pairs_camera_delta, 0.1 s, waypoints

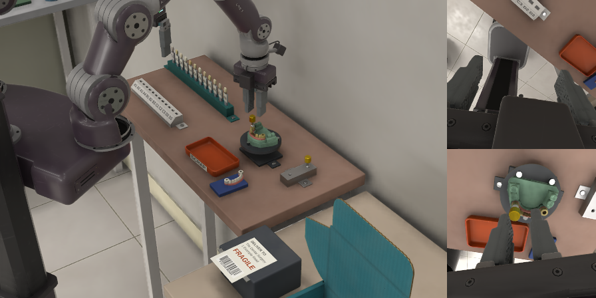R 80 -102 1744, 4 82 58, 82 31 -49, 25. L -190 -261 1780, 3 82 58, 86 27 -43, 94. Base. Camera 1061, -4 -82 -58

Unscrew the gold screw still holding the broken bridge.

R: position x=-7 y=+1 z=+7 rotation rx=+0.1 ry=+3.2 rz=+2.4 | L: position x=+1 y=+0 z=+0 rotation rx=+0.0 ry=+0.1 rz=-0.1 | base forward=+0 left=+0 turn_left=+0.0
